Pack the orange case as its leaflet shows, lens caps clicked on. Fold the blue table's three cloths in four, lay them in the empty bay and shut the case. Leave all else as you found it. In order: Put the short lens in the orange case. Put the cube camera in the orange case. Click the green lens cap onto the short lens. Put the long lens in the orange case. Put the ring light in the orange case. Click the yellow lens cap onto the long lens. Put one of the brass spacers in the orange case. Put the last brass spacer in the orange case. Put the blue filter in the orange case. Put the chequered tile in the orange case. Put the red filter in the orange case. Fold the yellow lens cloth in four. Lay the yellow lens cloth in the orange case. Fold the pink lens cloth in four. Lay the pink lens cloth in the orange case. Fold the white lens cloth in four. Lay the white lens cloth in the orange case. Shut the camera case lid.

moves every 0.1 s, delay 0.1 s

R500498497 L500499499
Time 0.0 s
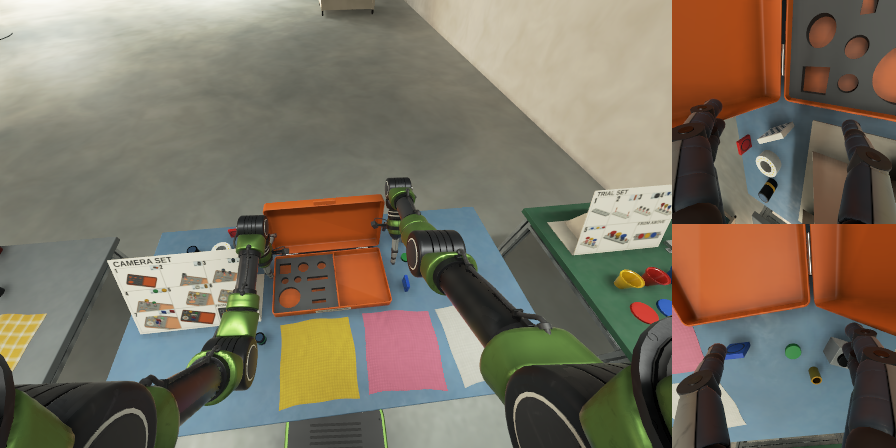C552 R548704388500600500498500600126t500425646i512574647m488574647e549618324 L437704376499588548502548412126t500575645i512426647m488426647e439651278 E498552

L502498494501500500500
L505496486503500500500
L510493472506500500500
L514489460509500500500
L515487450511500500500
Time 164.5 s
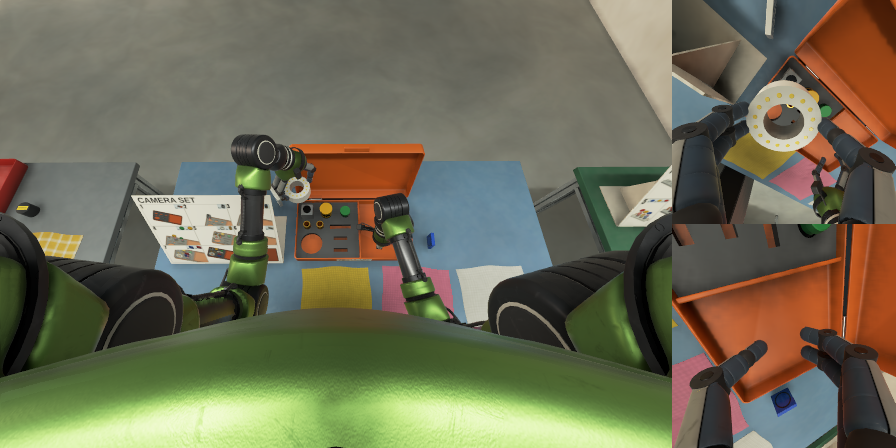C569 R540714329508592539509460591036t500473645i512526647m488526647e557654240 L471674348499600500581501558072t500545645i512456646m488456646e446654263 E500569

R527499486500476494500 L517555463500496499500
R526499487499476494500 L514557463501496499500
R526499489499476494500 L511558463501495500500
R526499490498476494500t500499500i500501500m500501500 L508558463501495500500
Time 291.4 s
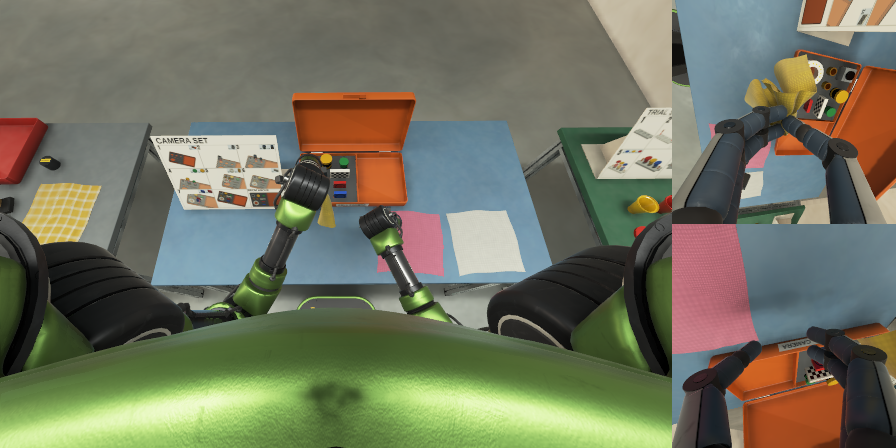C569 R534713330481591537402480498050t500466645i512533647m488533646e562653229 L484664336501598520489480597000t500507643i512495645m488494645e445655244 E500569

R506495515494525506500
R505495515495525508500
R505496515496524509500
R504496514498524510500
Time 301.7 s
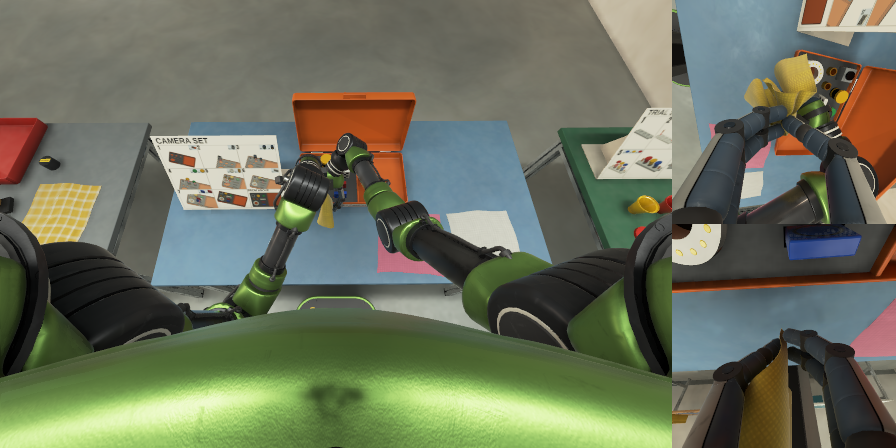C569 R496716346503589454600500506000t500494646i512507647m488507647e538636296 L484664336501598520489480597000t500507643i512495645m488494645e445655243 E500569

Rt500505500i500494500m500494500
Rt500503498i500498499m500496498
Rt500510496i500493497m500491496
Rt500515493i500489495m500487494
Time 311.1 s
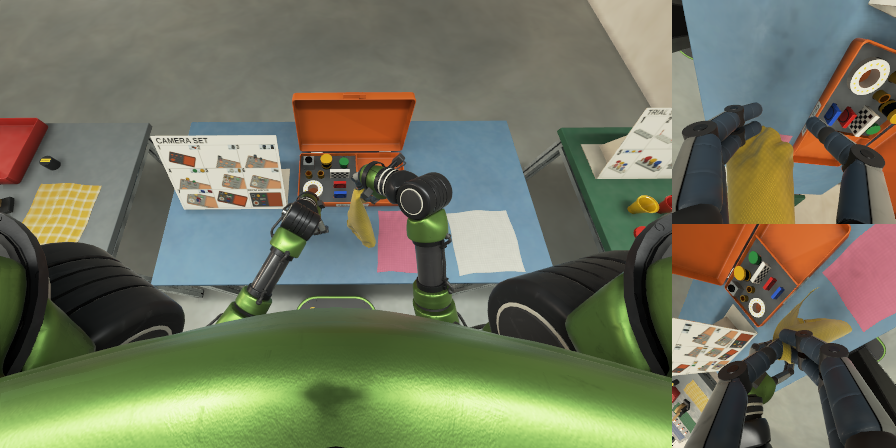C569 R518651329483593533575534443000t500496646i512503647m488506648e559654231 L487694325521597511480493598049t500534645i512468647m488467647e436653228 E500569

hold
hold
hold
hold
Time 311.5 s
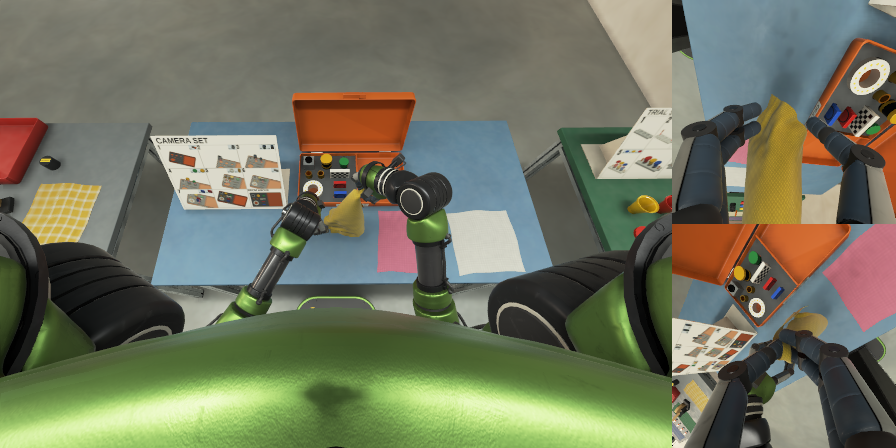C569 R518651329483593533575534443000t500496646i512503647m488506648e559654231 L487694325521597511480493598050t500534645i512467647m488467647e436653228 E500569

hold
hold
hold
hold
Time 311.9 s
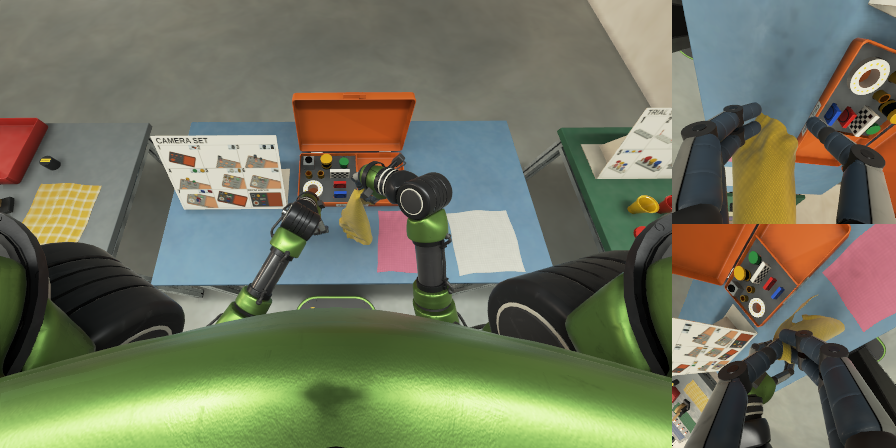C569 R518651329483593533575534443000t500496646i512503647m488506648e559654231 L487694325521597511480493598050t500534645i512467647m488467647e436653228 E500569

L496501499500500499500
L491502498500499498500
L484504498501499497500
L479506498501498496500
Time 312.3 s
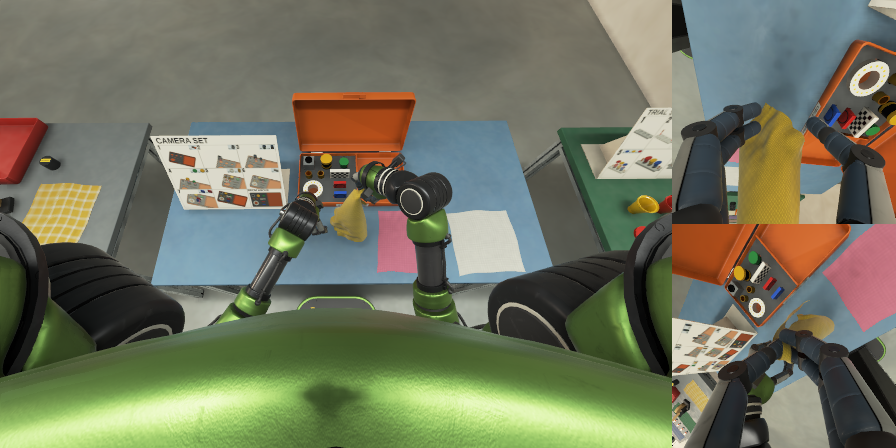C569 R518651329483593533575534443000t500496646i512503647m488506648e559654231 L486694325522597511480493598050t500534645i512467647m488467647e436653227 E500569

L475507498501498495500
L473508498501498495500
L473508498502498494500
L473508498502497495500
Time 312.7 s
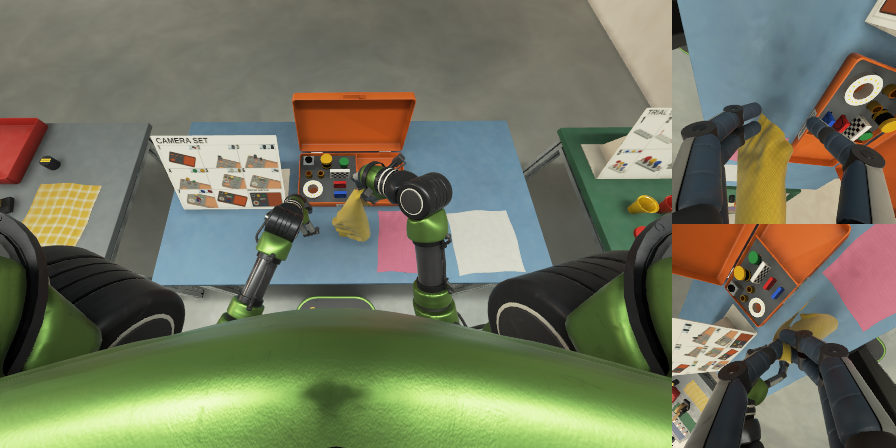C569 R518651329483593533575534443000t500496646i512503647m488506648e559654231 L478697325526596513477493597050t500534645i512467647m488467647e436652221 E500569

L473508498502497495500
L472507498502497495500
L472508498501498495500
L473507497501498495500
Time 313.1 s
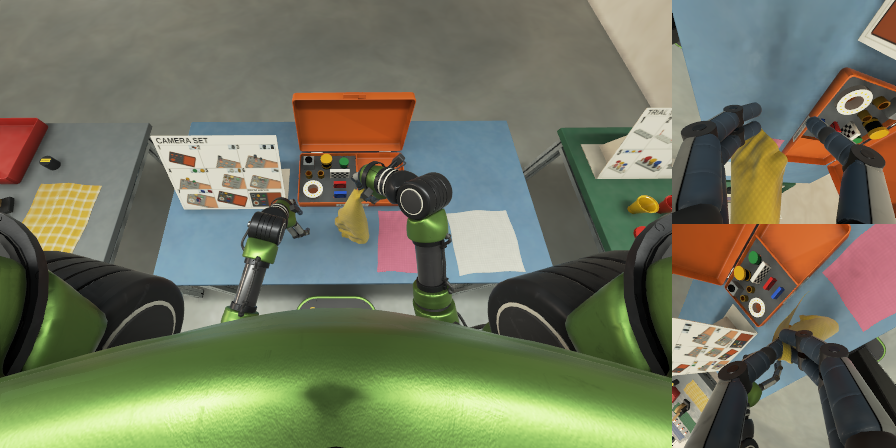C569 R519650332483593533575534443000t500496646i512503647m488506648e560652234 L471698328532594515475493596050t500534645i512467647m488467647e439649219 E500569

L477506498501498495500
L482505498
L488503499501498498500
L494502499501499499500
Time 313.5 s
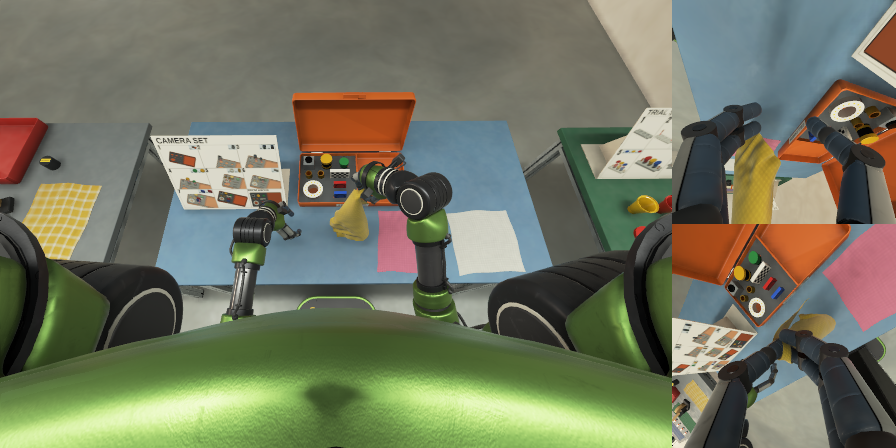C569 R519650332483593533575534443000t500496646i512503647m488506648e560652234 L464700327536592517472494596050t500534645i512467647m488467647e444648215 E500569

hold
L499500499
hold
hold
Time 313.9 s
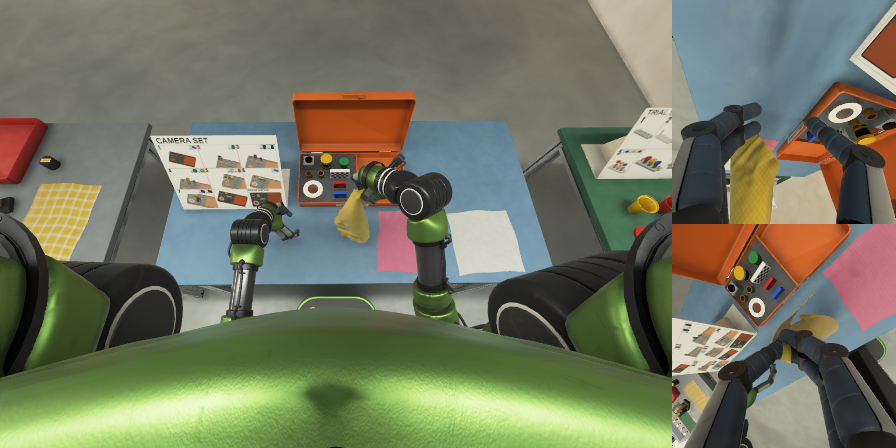C569 R519650332483593533575534443000t500496646i512503647m488506648e560652234 L463700327536592517472493596050t500534645i512467647m488467647e445647215 E500569

hold
hold
hold
hold
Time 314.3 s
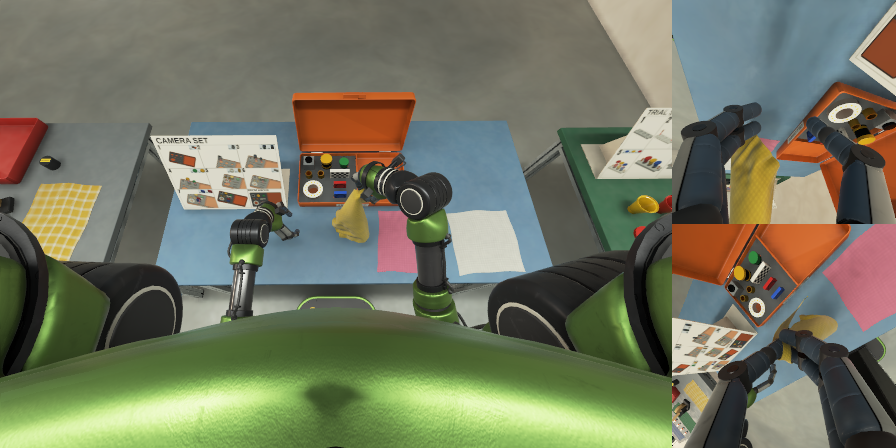C569 R519650332483593533575534443000t500496646i512503647m488506648e560652234 L463700327536592517472493596050t500534645i512467647m488467647e445647215 E500569

hold
hold
hold
hold
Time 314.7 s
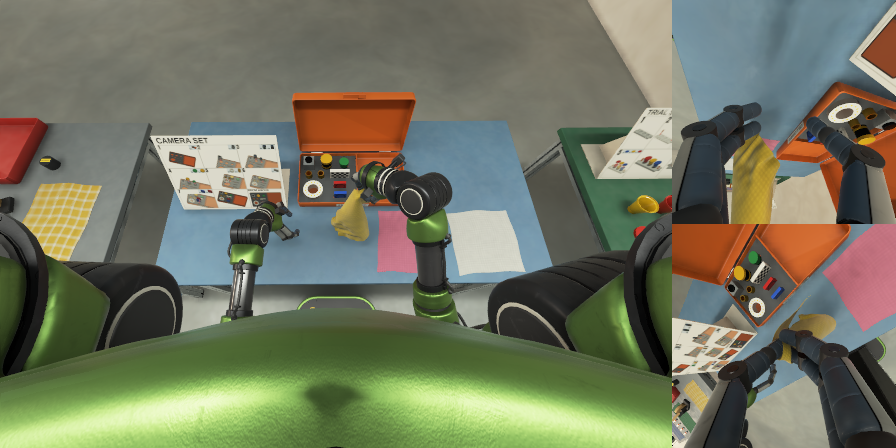C569 R519650332483593533575534443000t500496646i512503647m488506648e560652234 L463700327536592517472493596050t500534645i512467647m488467647e445647215 E500569

hold
hold
hold
hold
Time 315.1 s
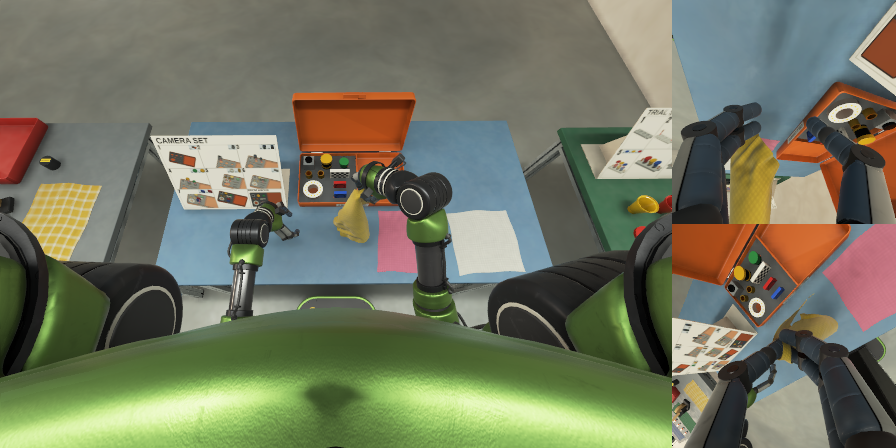C569 R519650332483593533575534443000t500496646i512503647m488506648e560652234 L463700327536592517472493596050t500534645i512467647m488467647e445647215 E500569

hold
hold
hold
hold
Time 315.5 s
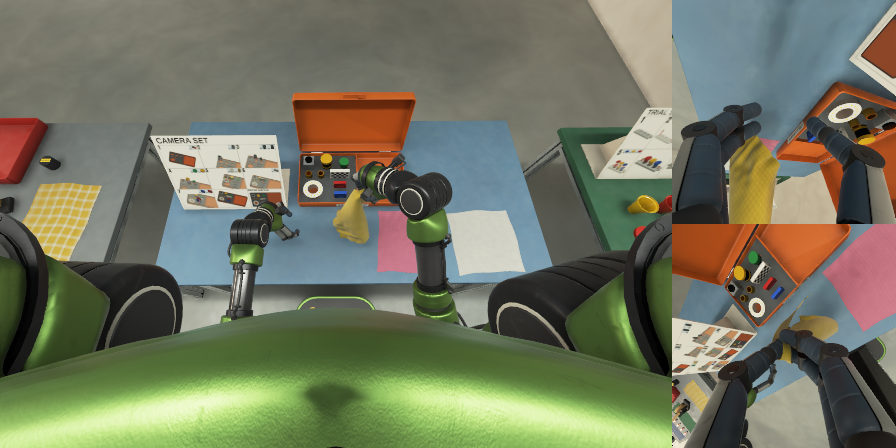C569 R519650332483593533575534443000t500496646i512503647m488506648e560652234 L463700327536592517472493596050t500534645i512467647m488467647e445647215 E500569

hold
hold
hold
hold
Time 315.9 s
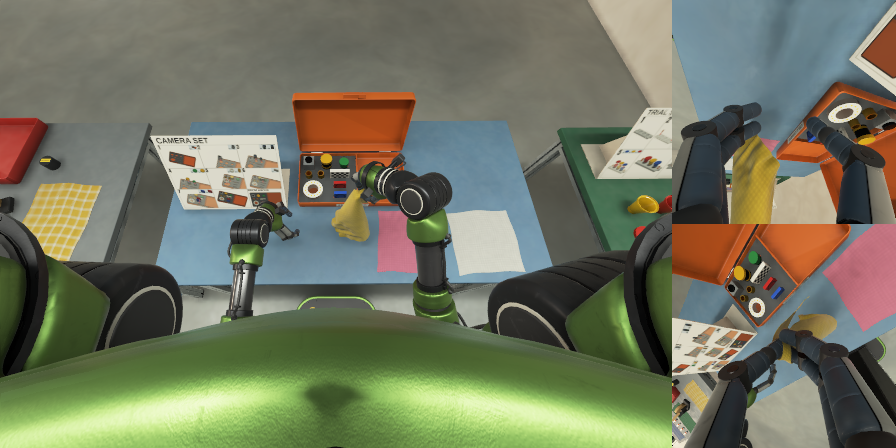C569 R519650332483593533575534443000t500496646i512503647m488506648e560652234 L463700327536592517472493596050t500534645i512467647m488467647e445647215 E500569

hold
hold
hold
hold
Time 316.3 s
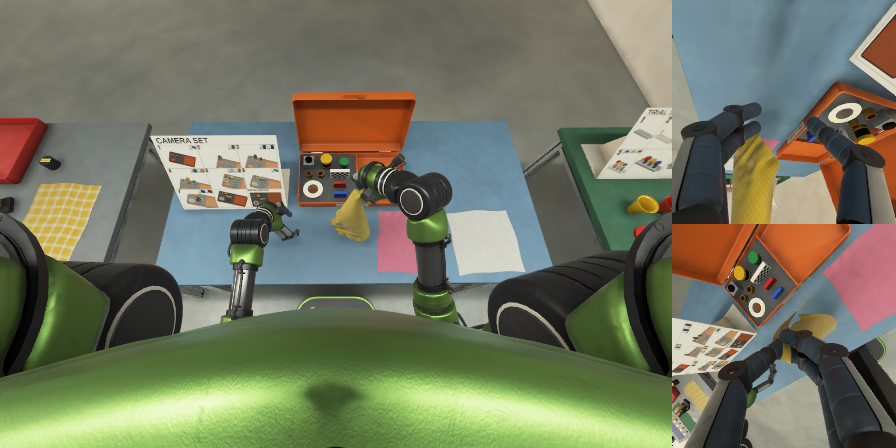C569 R519650332483593533575534443000t500496646i512503647m488506648e560652234 L463700327536592517472493596050t500534645i512467647m488467647e445647215 E500569

hold
hold
hold
hold
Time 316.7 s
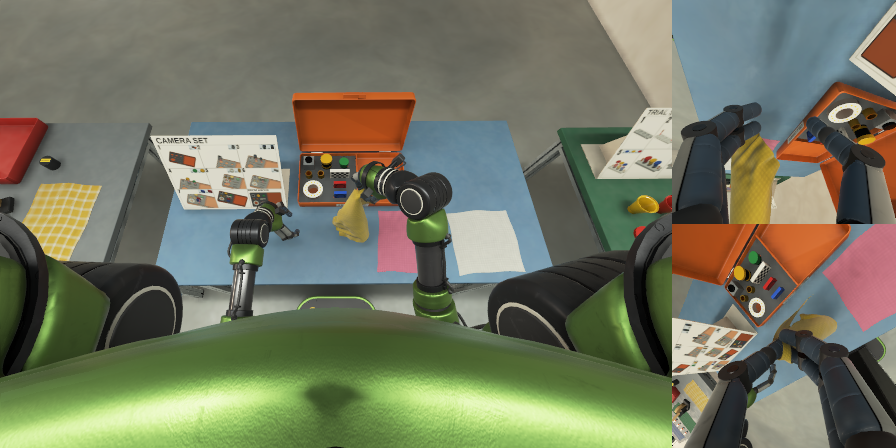C569 R519650332483593533575534443000t500496646i512503647m488506648e560652234 L463700327536592517472493596050t500534645i512467647m488467647e445647215 E500569

hold
hold
hold
hold
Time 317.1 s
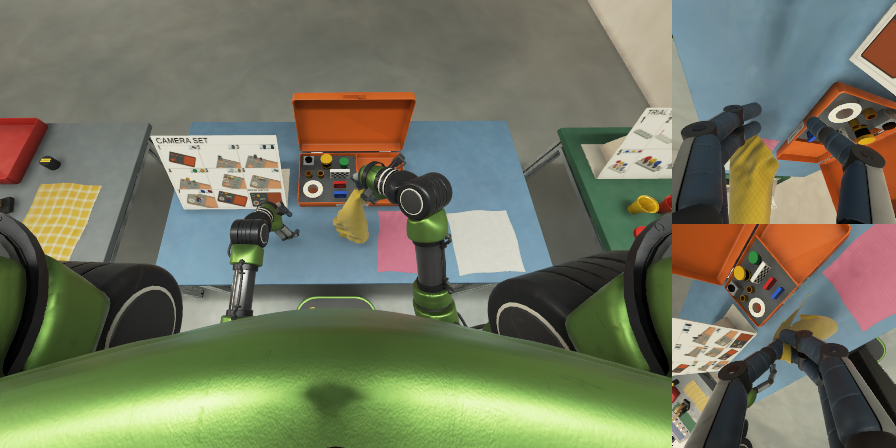C569 R519650332483593533575534443000t500496646i512503647m488506648e560652234 L463700327536592517472493596050t500534645i512467647m488467647e445647215 E500569

hold
hold
hold
hold
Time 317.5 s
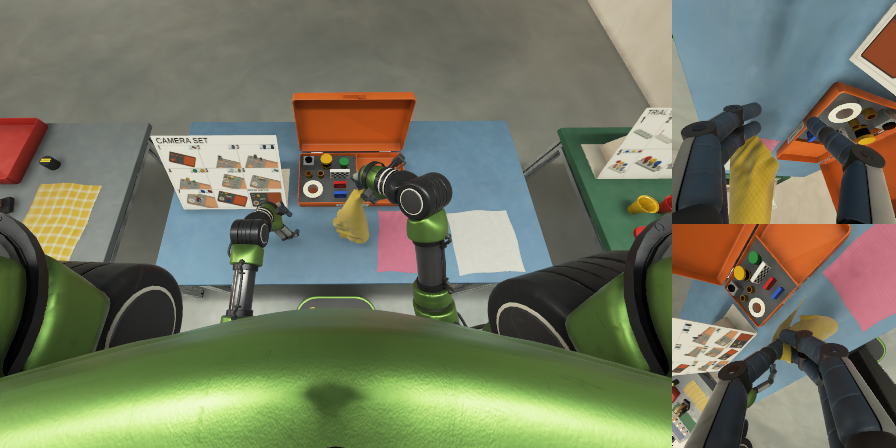C569 R519650332483593533575534443000t500496646i512503647m488506648e560652234 L463700327536592517472493596050t500534645i512467647m488467647e445647215 E500569

hold
hold
hold
hold
hold
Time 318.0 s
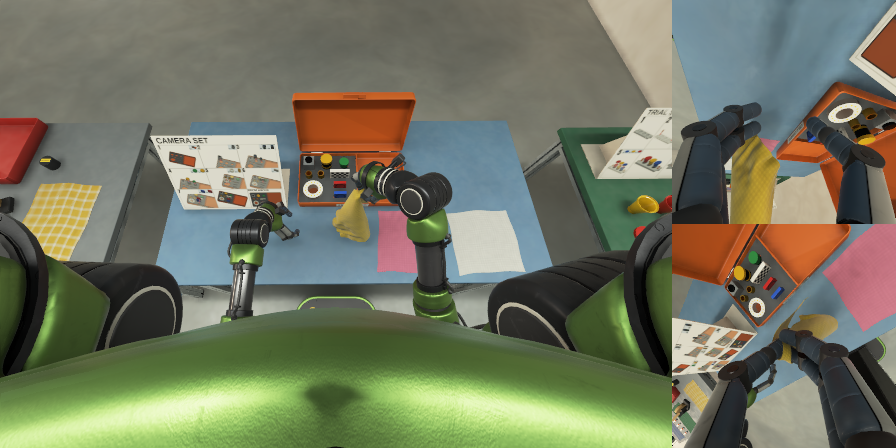C569 R519650332483593533575534443000t500496646i512503647m488506648e560652234 L463700327536592517472493596050t500534645i512467647m488467647e445647215 E500569

hold
hold
hold
R500500500501496499500
R501500502502492497500
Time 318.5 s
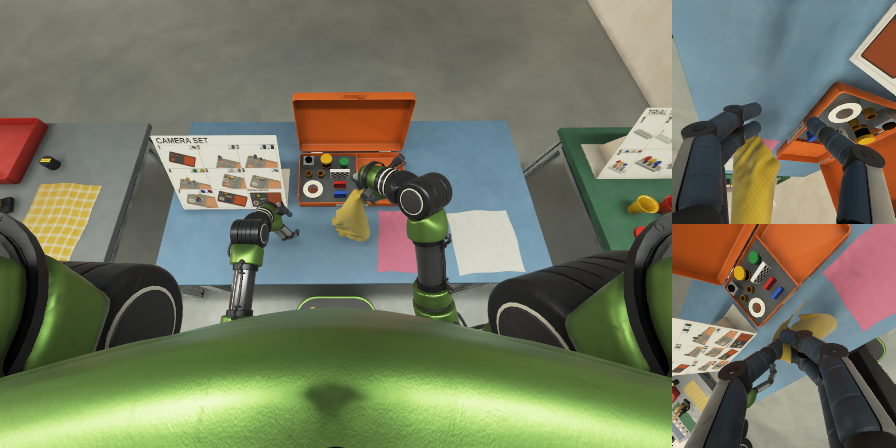C569 R519650332483593533575534443000t500496646i512503647m488506648e560652234 L463700327536592517472493596050t500534645i512467647m488467647e445647215 E500569

R501500503503489496500
R501500503503488496500
R501500503504488496500
R502500503504488496500
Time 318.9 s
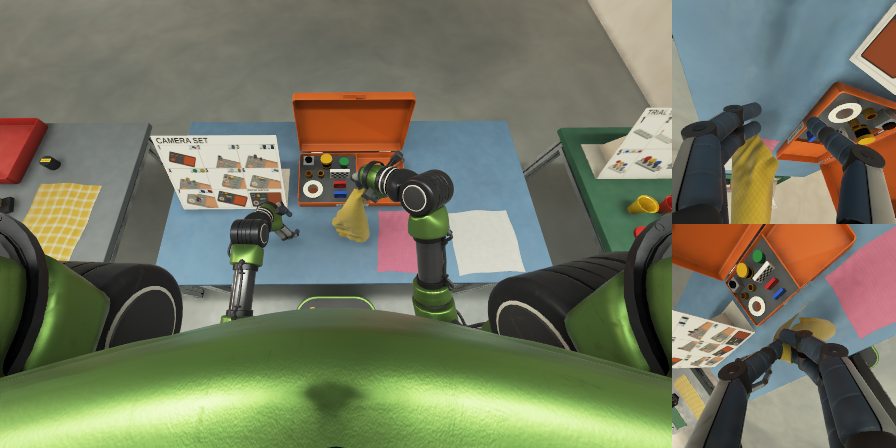C569 R519650333483593534581532451000t500496646i512503647m488506648e559652236 L463700327536592517472493596050t500534645i512467647m488467647e445647215 E500569

R502500503504488496500
R502500503504487496500
R502500503504487496500
R502500504505487495500
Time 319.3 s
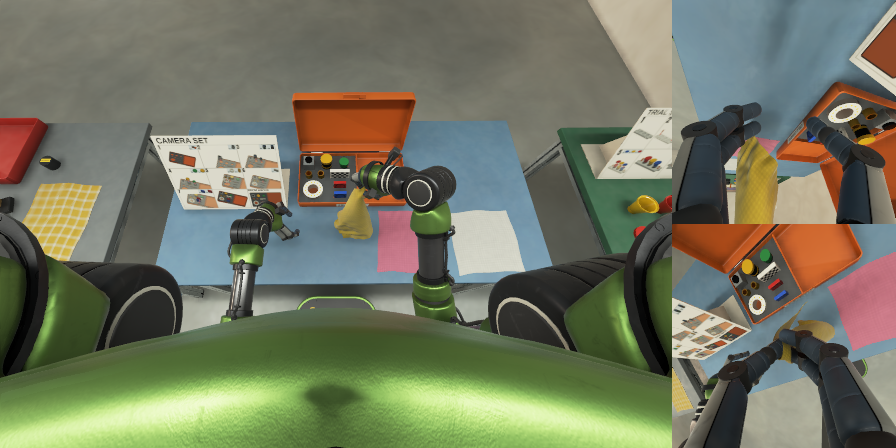C569 R520650334483592536588531464000t500496646i512503647m488506648e558653238 L463700327536592517472493596050t500534645i512467647m488467647e445647215 E500569

R502500504505487495500
R502500504505486495500
R502500504505486495500
R501500504505486495500
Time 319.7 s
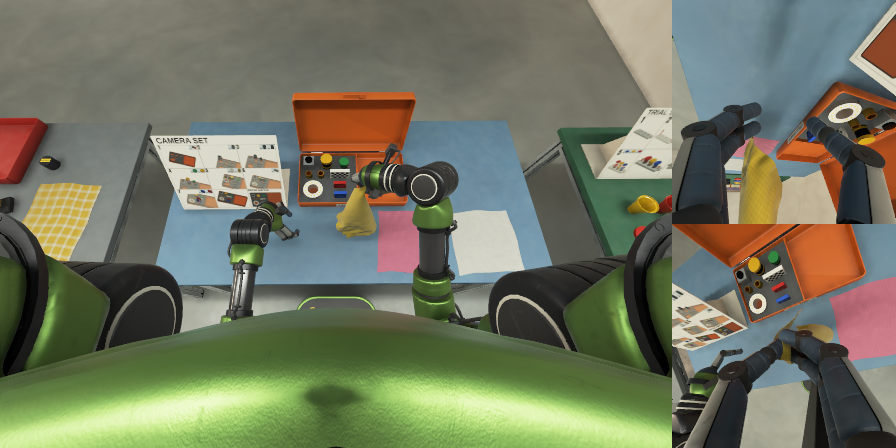C569 R519652332482591538594527478000t500496646i512503647m488506648e556654237 L462701324536592517472493596050t500534645i512467647m488467647e444649211 E500569

R502500505506486495500
R502500505507485495500
R502500505507485495500
R502500505508485494500
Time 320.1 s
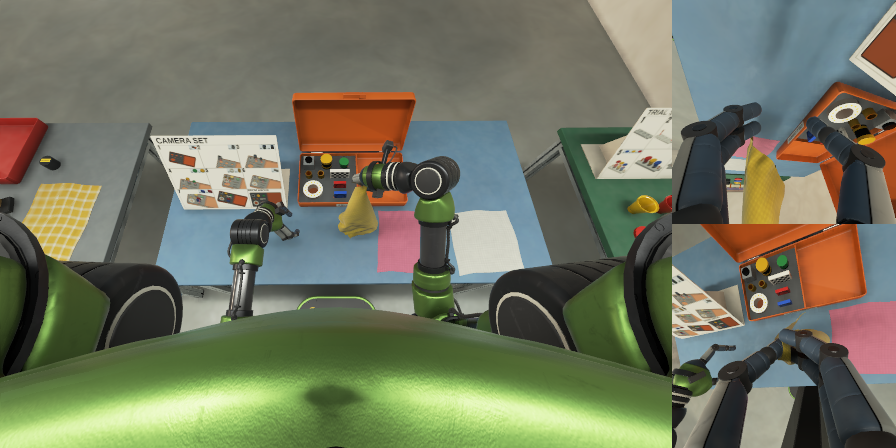C569 R520652334481589541597522497000t500496646i512503647m488506648e556655240 L462701324536592517472493596050t500534645i512467647m488467647e444649211 E500569

R502500506509485494500
R502501506509484494500
R502501506510484494500
R503501507510483493500
